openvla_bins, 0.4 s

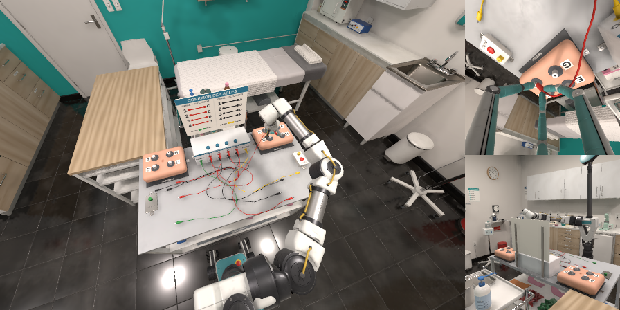R 282 -152 1029, 37 15 92, -59 -72 36, 17, tips 0 -27 199, 9 5 201, -7 4 200. Base. Camera 974, 0 -55 -84

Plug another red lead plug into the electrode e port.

121 103 141 150 92 170 3 128 128 128 128 128 128 128 128 128 128 128 128
